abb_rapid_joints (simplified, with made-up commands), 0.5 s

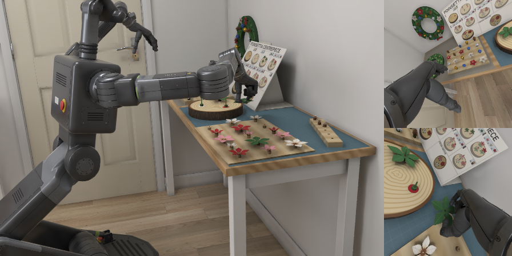R joints 106 43 -88 90 72 -64 31, 640 -182 78, 2 -5 -100, 95 32 0, 25, tips 16 19 107, 16 75 108, 6 44 66, -10 41 59, -21 40 54. L joints 117 73 -62 102 85 -98 28, 477 395 264, 0 0 -100, -100 0 0, 96, tips 15 12 123, 21 -106 124, 4 -106 125, -13 -107 122, -28 -104 102. Torso joints 157. Base. Camera -377 -1479 501, 48 82 -30, 85 -52 -5
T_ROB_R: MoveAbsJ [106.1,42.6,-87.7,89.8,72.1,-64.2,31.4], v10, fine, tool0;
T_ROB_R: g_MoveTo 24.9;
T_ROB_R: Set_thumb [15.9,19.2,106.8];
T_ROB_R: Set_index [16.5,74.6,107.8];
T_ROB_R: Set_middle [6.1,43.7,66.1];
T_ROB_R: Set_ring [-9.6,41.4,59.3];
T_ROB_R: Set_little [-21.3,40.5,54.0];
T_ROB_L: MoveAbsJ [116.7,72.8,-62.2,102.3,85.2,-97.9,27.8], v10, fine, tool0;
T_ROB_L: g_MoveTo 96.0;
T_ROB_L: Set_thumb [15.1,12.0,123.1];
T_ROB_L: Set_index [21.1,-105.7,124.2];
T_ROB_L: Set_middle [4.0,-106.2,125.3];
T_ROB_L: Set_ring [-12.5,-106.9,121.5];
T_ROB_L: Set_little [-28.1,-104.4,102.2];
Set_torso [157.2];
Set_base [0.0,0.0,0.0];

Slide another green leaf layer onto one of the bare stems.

T_ROB_R: MoveAbsJ [106.8,30.5,-85.3,82.2,76.3,-64.8,21.5], v200, fine, tool0;
T_ROB_R: g_MoveTo 10.0;
T_ROB_R: Set_thumb [16.2,22.5,106.0];
T_ROB_R: Set_index [16.4,71.1,107.2];
T_ROB_R: Set_middle [6.1,43.7,66.0];
T_ROB_R: Set_ring [-9.6,41.5,59.1];
T_ROB_R: Set_little [-21.0,40.5,53.9];
T_ROB_L: MoveAbsJ [116.8,72.8,-62.2,102.3,85.2,-98.0,27.8], v10, fine, tool0;
Set_base [0.1,-0.1,0.0];
